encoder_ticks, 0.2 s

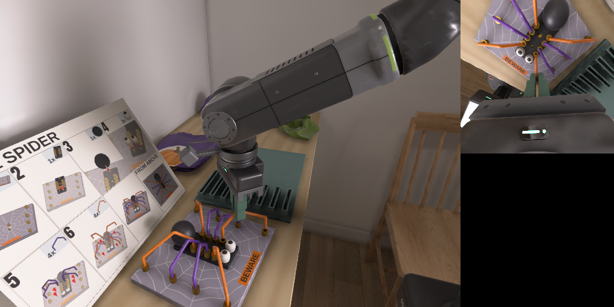R joints -4 28 90 0 62 -36, 517 -34 103, 0 -1 -100, 64 -76 0, 5. Torso joints 357. Base. Camera 392 351 459, 30 -82 -48, -94 -33 -2
2002,2368,3072,2044,2752,1639,5,357,0,0,2048

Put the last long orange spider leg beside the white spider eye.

2000,2372,3075,2044,2745,1641,0,357,0,0,2048
